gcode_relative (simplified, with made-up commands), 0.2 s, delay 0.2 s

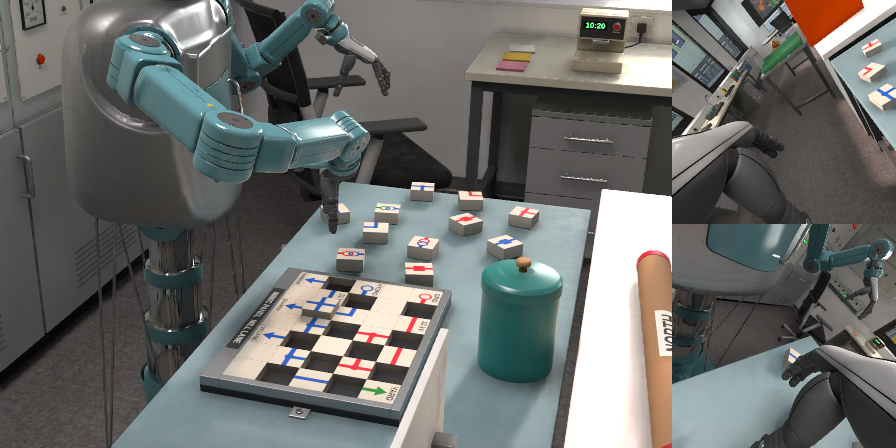R 361 -127 79, 0 -1 -100, -20 98 -1, 83, tips 15 -2 124, 21 95 125, 4 96 125. L 361 421 182, 0 0 -100, -97 -26 0, 96, tips 15 12 123, 21 -106 124, 4 -106 125. Base. Camera 579 -1830 789, -11 91 -39, 99 12 1

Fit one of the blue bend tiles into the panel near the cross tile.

T1 G91 G1 X-3.4 Y48.1 Z-0.7 A0.1 B0.1 C3.9 S83.2
